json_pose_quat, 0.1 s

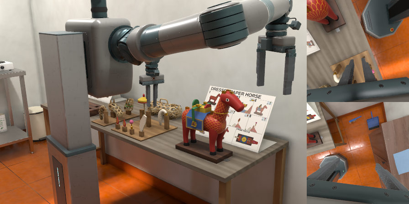R 383 -577 1173, 0 0 -100, -29 -96 0, 128. L 445 235 933, 0 6 -100, -99 14 1, 27. Base. Camera -555 -1248 1427, 54 80 -26, 82 -57 -4
{"right": {"position": [0.383, -0.577, 1.173], "rotation": [0.001, -0.989, 0.148, -0.001], "gripper": 0.128}, "left": {"position": [0.445, 0.235, 0.933], "rotation": [0.018, -0.655, 0.755, 0.024], "gripper": 0.027}, "base": [0.000, 0.000, 0.000]}

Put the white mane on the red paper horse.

{"right": {"rotation": [0.000, -0.989, 0.149, -0.001]}, "left": {"position": [0.426, 0.279, 0.911], "rotation": [0.025, -0.727, 0.685, 0.025]}}
